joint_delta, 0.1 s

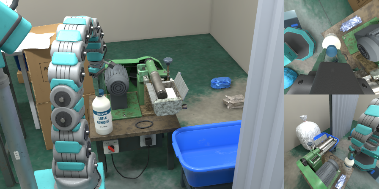R joints 13 4 2 24 -3 23 -67, 485 -116 598, 0 0 -100, 81 -59 1, 36. Torso joints 179. Camera -925 -144 1401, 85 -11 -51, -15 -99 -4

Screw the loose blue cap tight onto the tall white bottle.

R530501467505568493671464 T499
